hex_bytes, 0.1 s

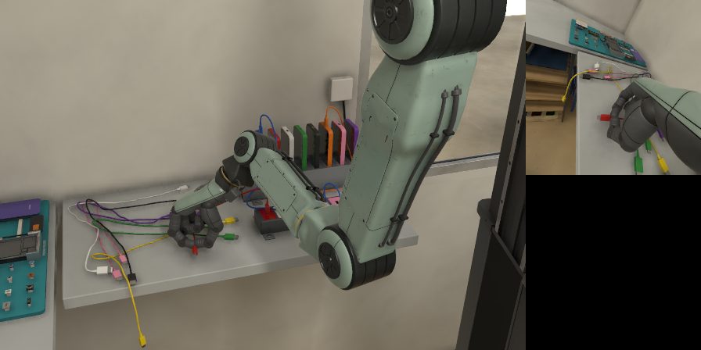R -150 744 1065, -4 99 -12, -95 0 30, 0, tips 21 50 127, 27 62 129, 8 54 76, -14 51 67. Camera 1612, 0 47 88, 100 1 0

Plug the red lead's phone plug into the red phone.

800800800800800800FFF800800800800800800800800800800800800
